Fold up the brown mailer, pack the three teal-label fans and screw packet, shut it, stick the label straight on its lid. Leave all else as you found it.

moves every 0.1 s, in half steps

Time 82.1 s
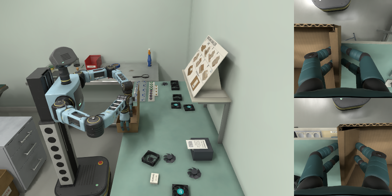C530 R458717524500600500503500600037t519483631i519537631m481537631r481484631e428661453 L460720580500600499502501600004t519500626i519480628m481480628r481500626e419660645

Rt500505500r500506500
Rt500505500m500500501r500506500
Rt500505500r500503500
Rt500505498i500491499m500490500r500509497
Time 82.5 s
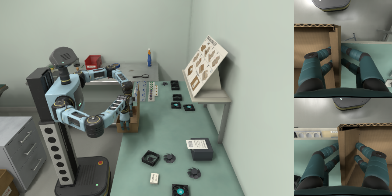C530 R458717523500600500503500600033t519488632i519537632m481538631r481488632e428661453 L460720580500600500502500600004t519500626i519480628m481480628r481500626e419660645

Rt500515492i500472493m500472494r500524487
Rt500523486i500458485m500458485r500535476
Rt500524485i500462484m500462484r500536472
Ri500471487m500470487r500535473
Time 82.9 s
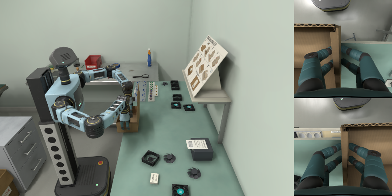C530 R458718522500600499503501600003t519495627i519514627m481515627r481496628e428661453 L460720580500600500502500600004t519500626i519480628m481480628r481500626e419660645

Rt500520488i500477490m500476489r500532475
Ri500479490m500479490r500529478
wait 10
R499502510t500515492i500484492m500483492r500526482
R499508510t500512493i500487494m500487494r500523485
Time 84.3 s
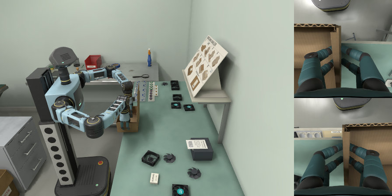C530 R458718522500600499503501600003t519495627i519514627m481515627r481496628e428661453 L460720580500600500502500600004t519500626i519480628m481480628r481500626e419660645

R500514507t500511494i500490496m500489496r500521487
R500516507t500510495i500492497m500491497r500520488
R501518509i500493497m500492497r500518489
R501520509t500509496i500494498m500493498
